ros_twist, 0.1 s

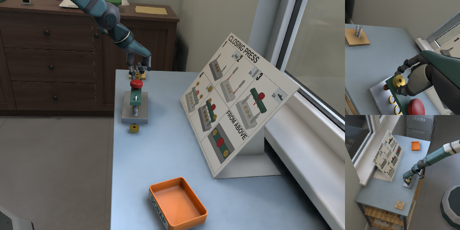R 696 -4 96, 0 0 -100, 100 -3 0, 9, tips 3 28 125, 27 59 126, 7 45 74. Camera 287 -837 502, 49 71 -51, 85 -51 10

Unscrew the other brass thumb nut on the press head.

twist: {linear: {x: 0.000, y: 0.000, z: 0.000}, angular: {x: 0.00, y: 0.00, z: 0.00}}
gripper: {position: 0.005}
thumb: {thumb_x: -0.042, thumb_y: -0.072, thumb_z: 0.009}
index: {index_x: 0.033, index_y: 0.067, index_z: 0.020}
middle: {middle_x: 0.000, middle_y: 0.000, middle_z: 0.000}
